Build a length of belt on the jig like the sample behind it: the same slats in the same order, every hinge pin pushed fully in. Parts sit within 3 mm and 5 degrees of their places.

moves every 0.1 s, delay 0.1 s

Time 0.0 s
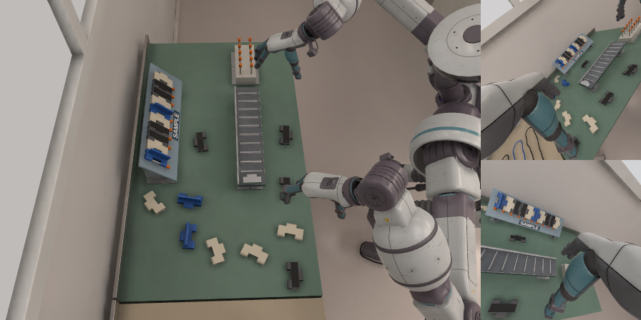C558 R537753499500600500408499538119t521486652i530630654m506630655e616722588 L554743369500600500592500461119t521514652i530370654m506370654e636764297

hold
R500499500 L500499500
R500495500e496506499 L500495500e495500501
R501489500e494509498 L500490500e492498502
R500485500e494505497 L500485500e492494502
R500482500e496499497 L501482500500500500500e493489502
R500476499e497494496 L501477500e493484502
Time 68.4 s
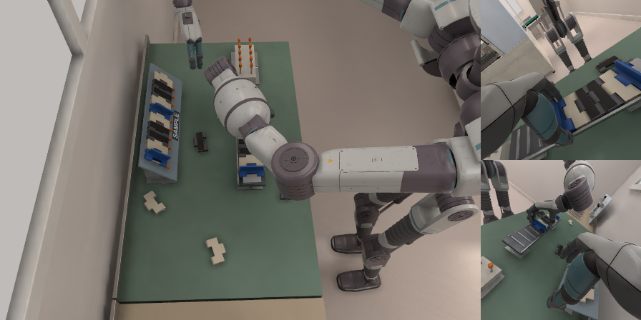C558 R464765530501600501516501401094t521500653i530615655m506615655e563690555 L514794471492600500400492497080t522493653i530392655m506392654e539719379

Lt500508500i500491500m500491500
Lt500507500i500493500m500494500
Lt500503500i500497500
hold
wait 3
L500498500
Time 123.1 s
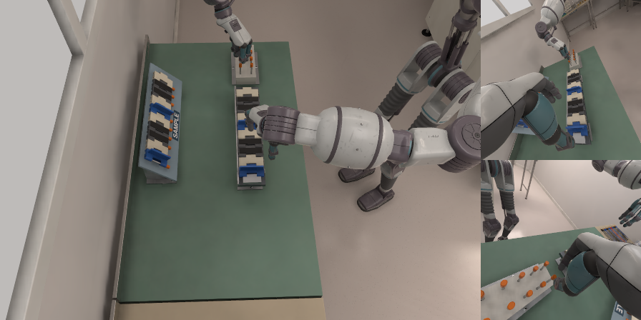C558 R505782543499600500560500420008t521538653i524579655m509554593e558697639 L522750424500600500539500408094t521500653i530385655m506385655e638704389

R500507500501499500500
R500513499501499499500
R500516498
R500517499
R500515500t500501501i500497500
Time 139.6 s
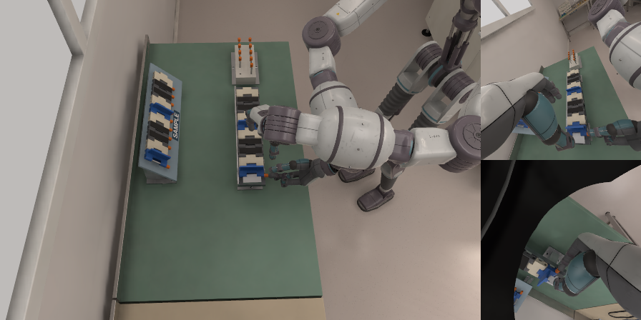C558 R533793420400503498503600500009t522537653i524578654m509554593e574744524 L523750424500600500539500408094t521500653i530385655m506385655e639704389

hold
R496500501i500503501
R499500502i499503501
R503500505499501499500
R507499510498502497500
R508497519497503494500i500499500
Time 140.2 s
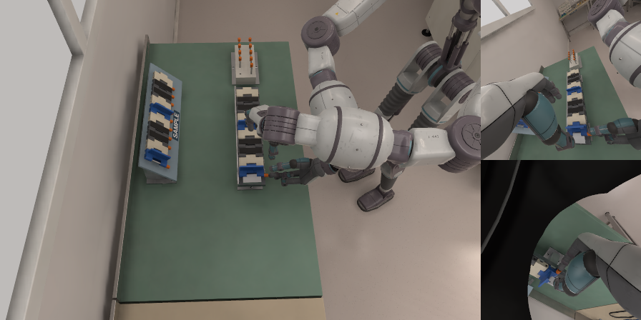C558 R533792422400504499504600499010t522537653i523580655m509554593e573744525 L522750424500600500539500408094t521500653i530385655m506385655e638704389

R505495528495505491500
R499493537494507488500
R494493543493508486500
R491493546492509485500
R490493546492509484500
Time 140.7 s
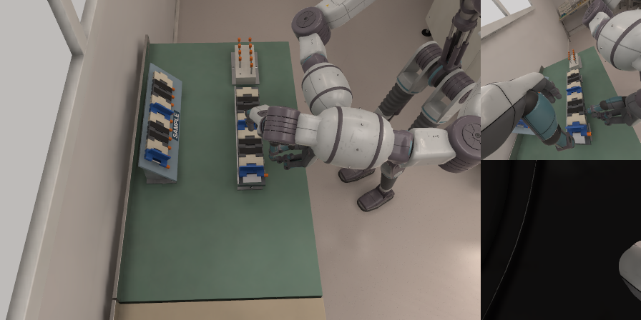C558 R535791437402521506520597490009t521537653i523579655m509554593e567747541 L522750424500600501539500408094t521500653i530385655m506385655e638704389

R490493546492509484500
R490492547492509484500e490504548
R491493548493509484500
R490492547493509484500
R489493547492509484500
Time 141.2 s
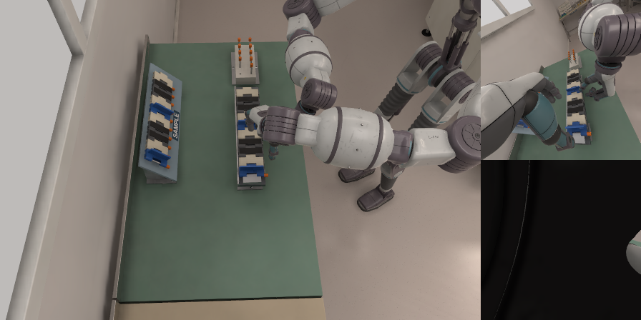C558 R530788464416552515546584470009t521537653i523579655m509554593e562751566 L522750424500600500539500408094t521500653i530385655m506385655e639705389

R489493548492509484500
R489493548493509484500
R489493547493509484500
R489494547492509484500
R489494548492509484500
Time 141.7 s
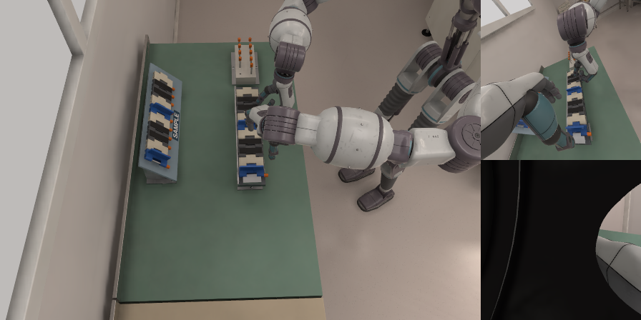C558 R525785488437575518561563452009t521537653i523579655m509554593e562753590 L522750424500600500539500408094t521500653i530385655m506385655e639704389

R489494548493509484500
R489494548493509484500
R489494548492508484500
R489494549492508484500
R489495549493509484500
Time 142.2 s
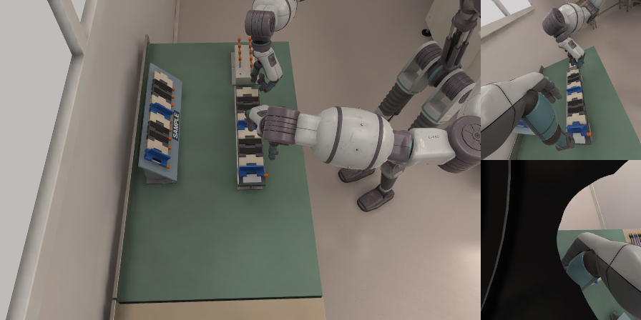C558 R521783513463592513567536435009t521537653i523579655m509554593e566753612 L522750424500600500539500408094t521500653i530385655m506385655e639704389

R489496548493509484500
R489496547493508485500
R489496545493508486500
R491499538494507488500
R493502529496505490500
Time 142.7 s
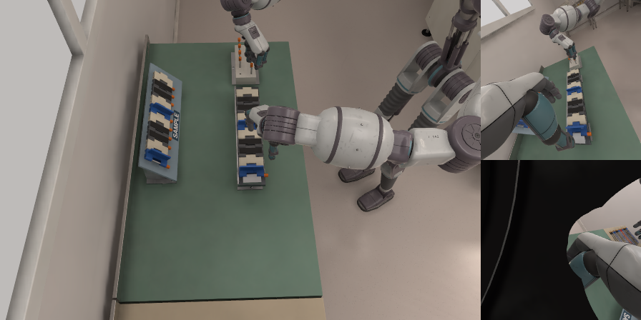C558 R516781536491600503562508422009t521537653i523579655m509554593e572751630 L522750424500600500539500408094t521500653i530385655m506385655e639704389

R496504519498503493500
R498503510499502497500
R499502504500501499500
hold
hold
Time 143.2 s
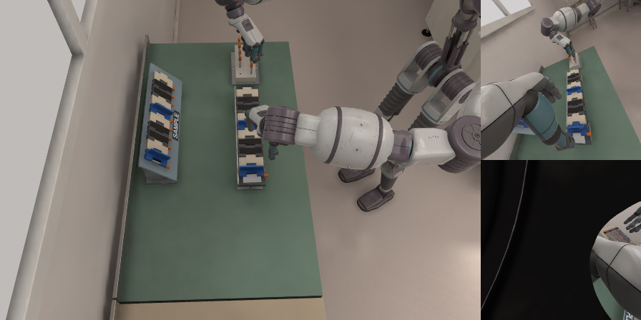C558 R515782543500600500559500420009t521537653i523579655m509554593e575751635 L522750424500600500539500408094t521500653i530385655m506385655e638704389

hold
hold
Re498493504
Re495483510
R500499500e493475514
Re493472514
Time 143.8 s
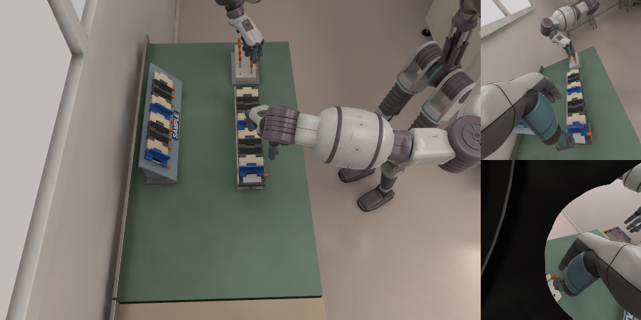C558 R515782543499600501560501420009t521537653i523579655m509554593e574748637 L522750424500600500539500408094t521500653i530385655m506385655e638704389

Re493472514
Re493473512
R500501500e493475510
Re494474509
Re494474508
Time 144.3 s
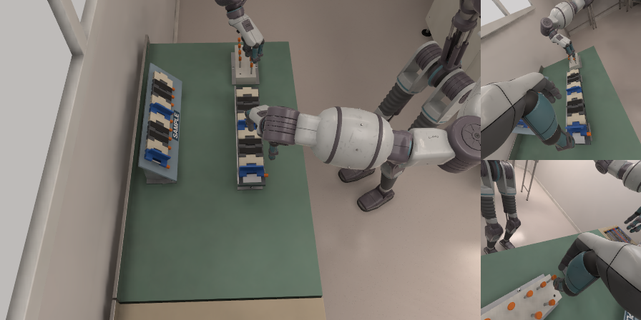C558 R515782543500600501560501420009t521537653i523579655m509554593e570734643 L522751424500600500539500408094t521500653i530385655m506385655e638705389

Re495475506
Re495476505
Re495476504
Re495477504
Re495478503
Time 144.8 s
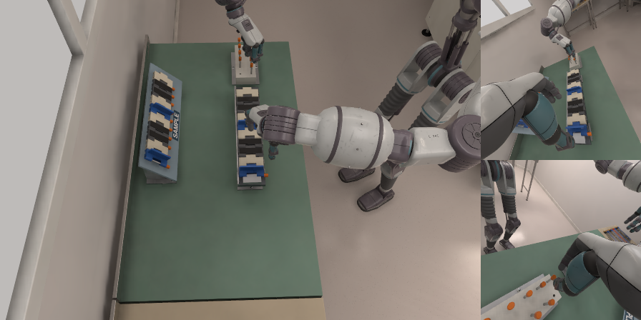C558 R515782543500600501560501420009t521537653i523579655m509554593e567721646 L522750424500600500539500408094t521500653i530385655m506385655e638704389

Re495478502
Re495478501
Re496478500
hold
R499499500e499492500
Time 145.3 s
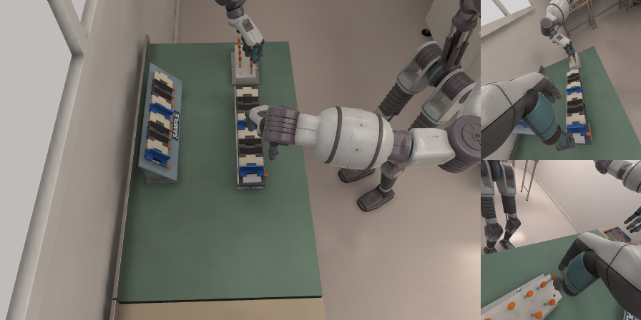C558 R515782543500600501559501420009t521537653i523579655m509554593e564709647 L522750424500600500539500408094t521500653i530385655m506385655e638704389

hold
hold
hold
hold
R501503500
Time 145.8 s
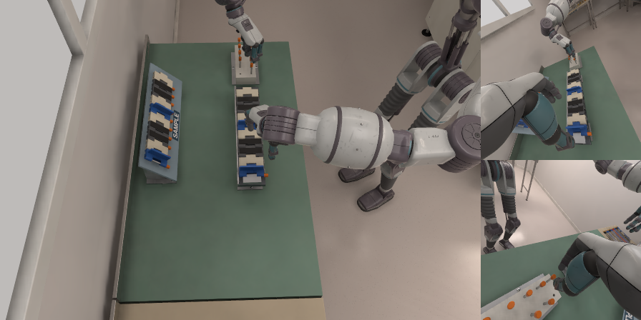C558 R515782543500600500559500420009t521537653i523579655m509554593e564707647 L522750424500600500539500408094t521500653i530385655m506385655e638704389

R501507500
R501513499
R501518499500499500500
R501519499
R500516500t500501500i501497500
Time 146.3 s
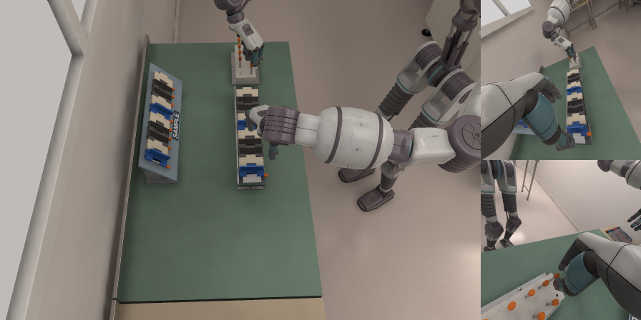C558 R516788543500600500560500420009t521537653i523579655m509554593e564709646 L522750424500600500539500408094t521500653i530385655m506385655e638704389

R500510500t500504500i501494500
R500506500i501494500
Rt500504500i501494500
R500501500t500504500i501494500
Rt500504500i501494500
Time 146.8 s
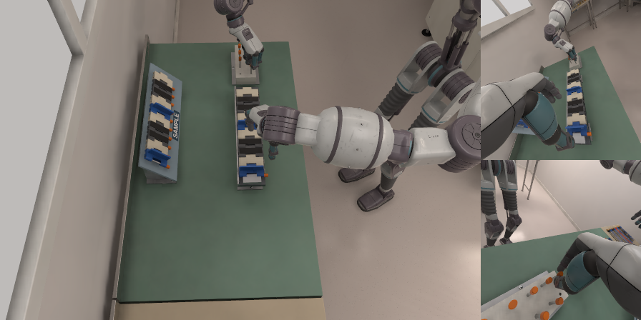C558 R516792543500600500560500420002t522541653i524572655m509554593e564712645 L522750424500600500539500408094t521500653i530385655m506385655e638704389

Rt500501500i500496499
Rt501507498i501491497m500500497
Rt501513496i502486495m500499496
Rt501515495i502485494
R500500500t502516495i503483494m500500496
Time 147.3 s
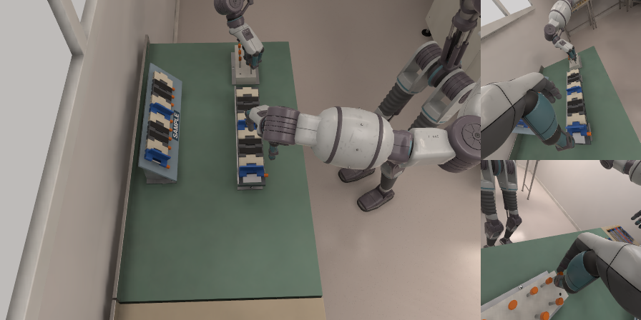C558 R516792543500600500560500420000t521543653i525570655m509554590e564712645 L522750424500600500539500408094t521500653i530385655m506385655e638704389

Rm500500496
R500496500m500500496
R500490500m500500496
R500480500e499490503
R500473499i502484494m500500496e499487503
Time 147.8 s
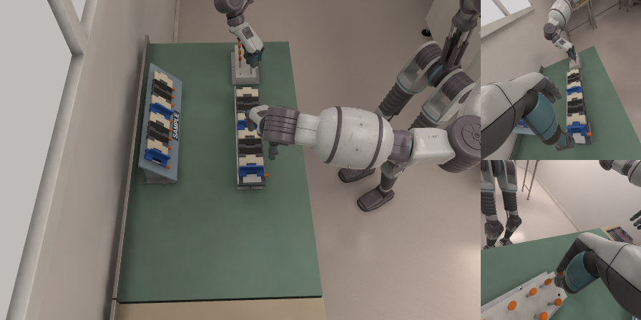C558 R516789543500600500560500420000t521543653i525569655m509554584e564711645 L522750424500600500539500408094t521500653i530385655m506385655e638704389

R501466497501499500500e499486502
R503463492502498501500m500500497e497486498
R507468482505496504500e492486490
R512477472508494506500m500501498e486488481
R516485461510491509500e481490471
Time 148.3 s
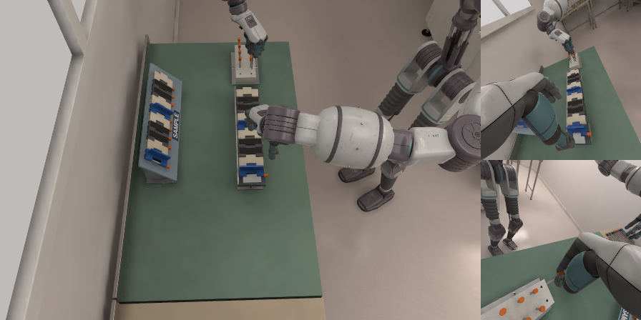C558 R518773538495600505563507423000t521543653i525569655m509554580e562704645 L522750424500600500539500408094t521500653i530385655m506385655e638704389

R518492455512490511500e478491462
R520497452512489512500e478491456
R521499452512489512500e479490452
R521501453511490513500e480491449
R521501453511490513500e482491446
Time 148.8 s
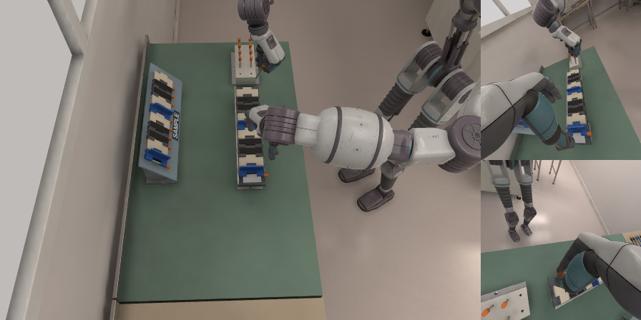C558 R527770516473594522572535440000t521543653i525569655m509555579e552699625 L522750424500600500539500408094t521500653i530385655m506385655e638704389

R521502454510489513500e484491444
R521501453509489514500e487490442
R521502454509490514500t504516495m500501499e490491440
R521501454508490515500e493491439
R521503455508489515500e497492438
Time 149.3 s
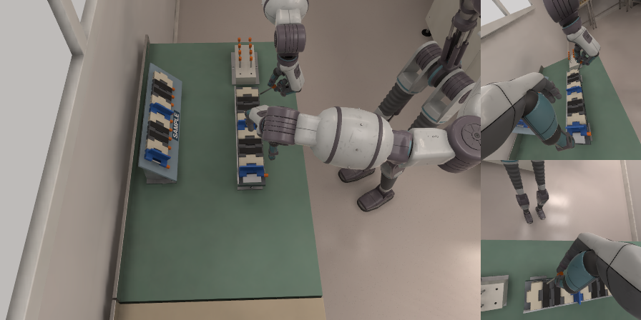C558 R536770492446579530569562461000t521543653i525569655m509556579e544694595 L522750424500600500539500408094t521500653i530385655m506385655e638704389

R521506456507489515500e500494438
R520510457506490516500e503497439
R520516458505490516500e506501440
R519521460504489516500e510505442
R518523461503489517500e513507444
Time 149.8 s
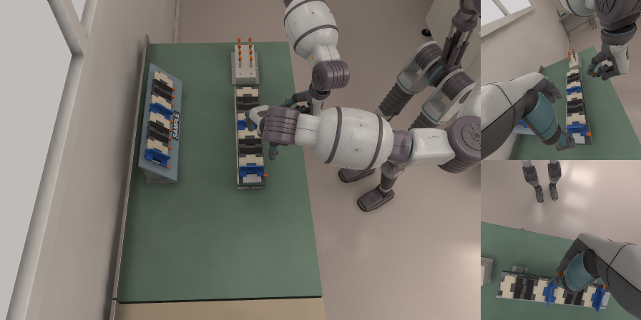C558 R545774470422557526553582481000t521543653i525569655m509556578e545692563 L522751424500600500539500408094t521500653i530385655m506385655e638705389

R518525462503489517500e516509444
R519528462503489517500
R518527462503489517500
R518527462503489516500t505515495
R516527463503490516500e526526454
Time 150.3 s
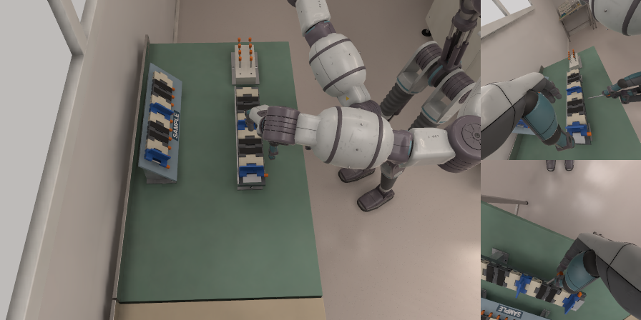C558 R554786449405528512528596494000t521543653i525569655m509556578e554698533 L522750424500600500539500408094t521500653i530385655m506385655e638704389

R515526465502490515500e525542466
R511523471502491513500e521546479
R506519478502493510500e517539487
R501514487501495507500e511527494
R499509494500497504500e505518500
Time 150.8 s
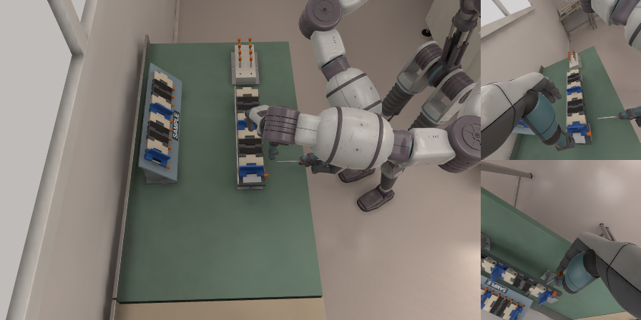C558 R560796433400505499505600500000t522543653i525569655m509556578e567715517 L522750424500600500539500408094t521500653i530385655m506385655e638704389

Re501509502
R499502500
hold
hold
hold
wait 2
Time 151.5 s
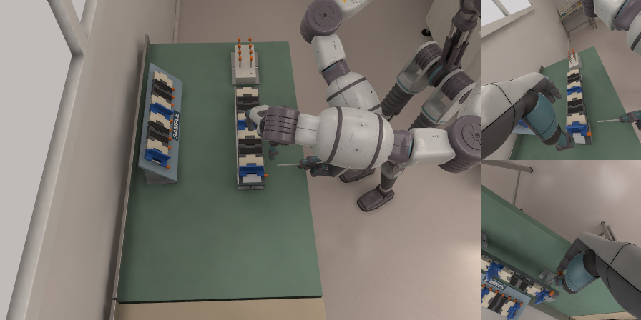C558 R559798432400503497503600500000t522543653i525569655m509556578e568720517 L522750424500600500539500408094t521500653i530385655m506385655e638704389

Re500494497
Re501482491
Re503473485
Re505470483
Re506471483
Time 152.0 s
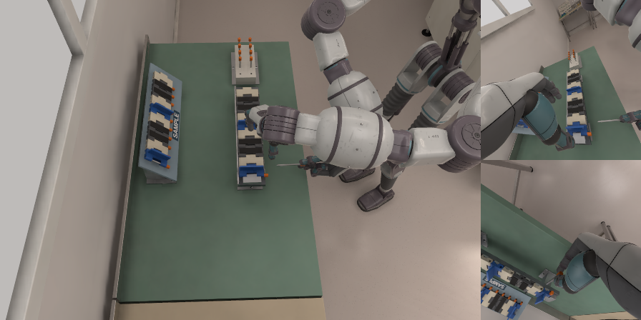C558 R559798432400503497503600500000t522543653i525569655m509556578e569714513 L522750424500600500539500408094t521500653i530385655m506385655e638704389

Re506475486
hold
hold
hold
hold
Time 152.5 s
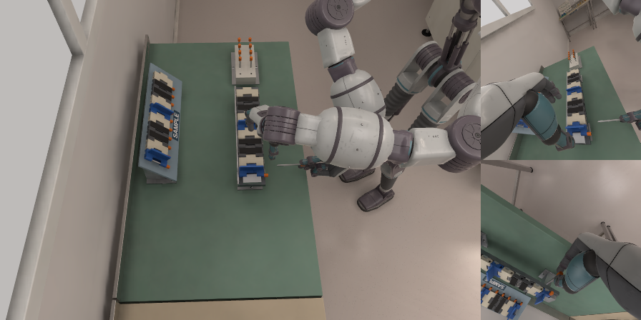C558 R559798432400503497503600500000t522543653i525569655m509556578e571705508 L522750424500600500539500408094t521500653i530385655m506385655e638704389

hold
R498499499
R495499499e497507505
R490499499e494515511
R486501500500501500500e492520515
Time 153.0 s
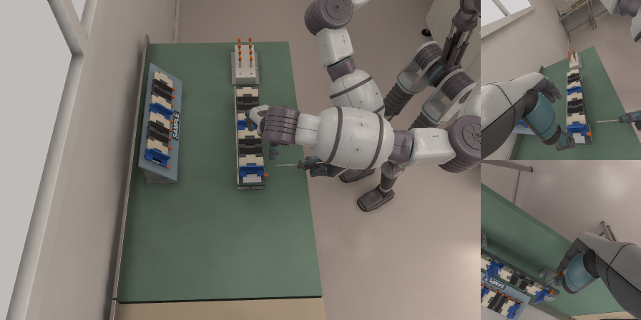C558 R558798431400503497503600500000t522543653i525569655m509556578e570705509 L522750424500600500539500408094t521500653i530385655m506385655e638704389

R483500499e493520515
R482499499e494519514
R485499499500500501500e496515512
R488500500e497512509
R491500500e498510507
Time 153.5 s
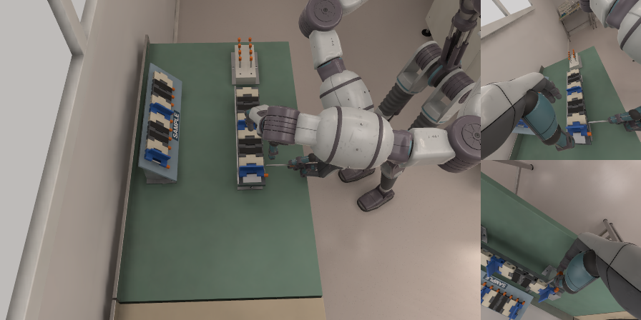C558 R550798431400503498503600500000t522543653i525569655m509556578e567715516 L522750424500600500539500408094t521500653i530385655m506385655e638704389

R492500500e498509507
R494500499e499510506
R496501500e499510506
Re499506504
hold
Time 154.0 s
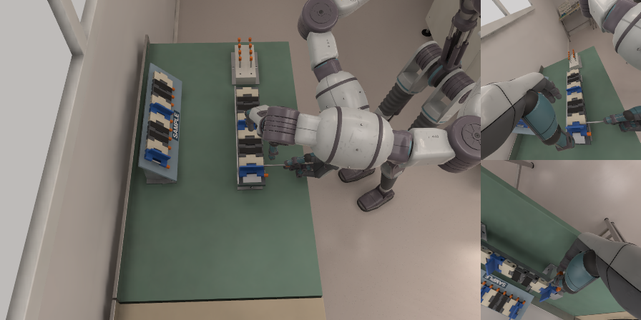C558 R546797431400503498503600500000t522543653i525569655m509556578e566720520 L522750424500600500539500408094t521500653i530385655m506385655e638704389

hold
hold
hold
hold
R497500500e500504502
R493500500e499508506
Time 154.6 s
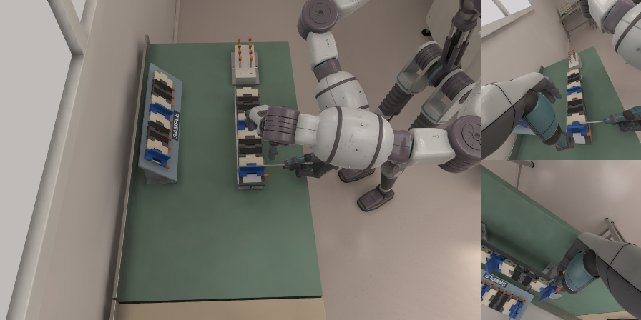C558 R546797430400503498503600500000t522543653i525569655m509556578e566721520 L522750424500600500539500408094t521500653i530385655m506385655e638704389

R486500500e498513510
R481500500e498516512
R476500501e498516513
R476500500e498509510
R478500500
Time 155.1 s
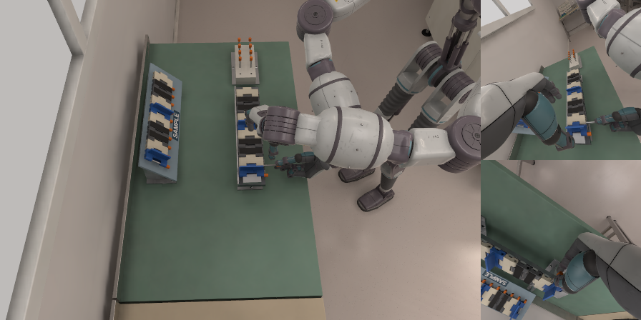C558 R537797430400503499503600500000t522543653i525569655m509556578e565727525 L522750424500600500539500408094t521500653i530385655m506385655e638704389

R483500500t502511497i502488496
R488500500t501504499i501496499
R493500499t500499500i500501500
hold
Rt500499500
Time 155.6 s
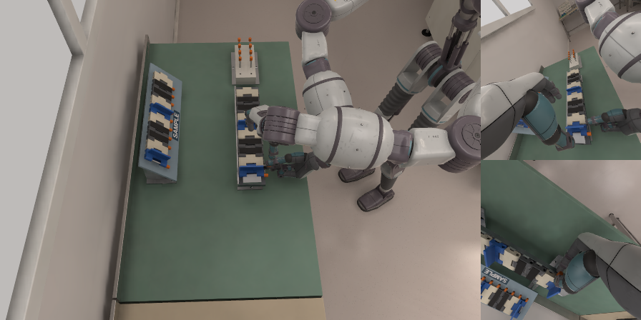C558 R530798430400503498503600500001t522542653i525571656m509556578e564727527 L522750424500600500539500408094t521500653i530385655m506385655e638704389

R502500500t500499500i499501500
R506501500t500497500i499503500
R510500500t500493500i499508499m500499504
R512499500t500494500i499508499m500498509
R512493500t499497500i499505499m500499506
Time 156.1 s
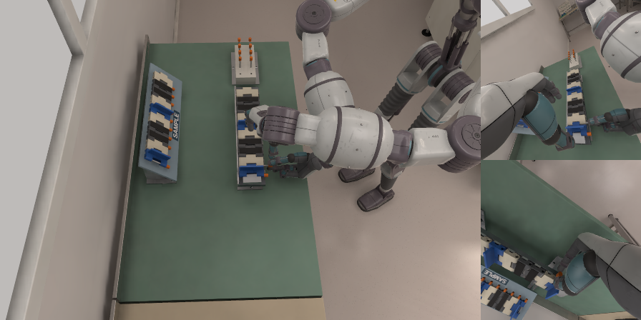C558 R533798430400503498503600500008t522537653i524576655m509555580e564728527 L522750424500600500539500408094t521500653i530385655m506385655e638704389

R511489500t499501500m500497506
R507486500t500502500m500498505
R503488500t500502500
R497493500
R492497500m500501502
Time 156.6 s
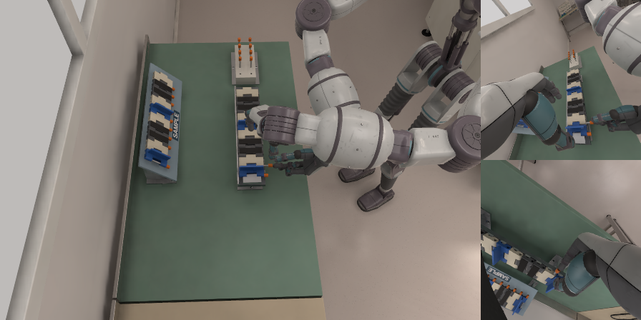C558 R537792430400503498503600500008t521537653i523579654m509552590e564726527 L522750424500600500539500408094t521500653i530385655m506385655e638704389

R489501500
R488502499
R490502500m500501502
R494501500
R496501500i500500501m500501501
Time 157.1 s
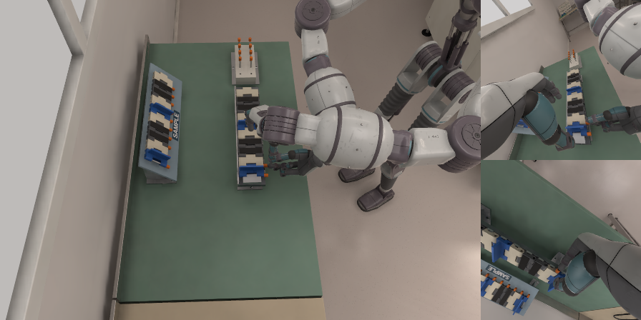C558 R532793430400503498503600500008t521537653i523579654m509553592e563725527 L522750424500600500539500408094t521500653i530385655m506385655e638704389

hold
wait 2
Ri500502500
hold
hold
R498500501i499503501
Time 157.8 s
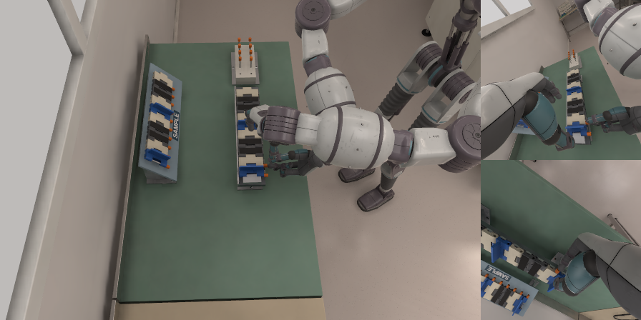C558 R532793430400503498503600500008t521537653i524578654m509554593e563725527 L522750424500600500539500408094t521500653i530385655m506385655e638704389

R501499501
R505498504499501499500
R508495509498502497500
R507489518497503494500i500499499
R502484526496505491500e484491528
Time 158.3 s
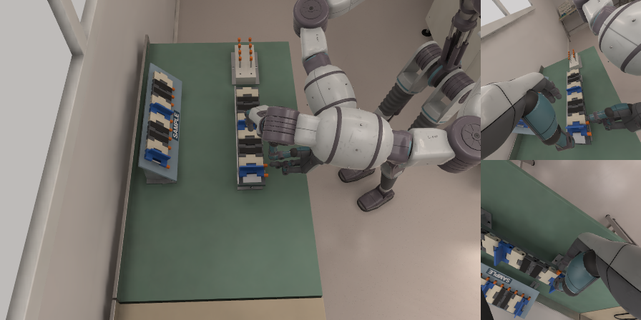C558 R535792433400506500506600498010t521537653i523580655m509554593e562725529 L522750424500600501539500408094t521500653i530385655m506385655e638704389

R496479534494507488500i500499500e480489538
R490477539493508486500e479490547
R487478543492509484500e480493553
R486481544492509484500e483494554
R486485545492509484500
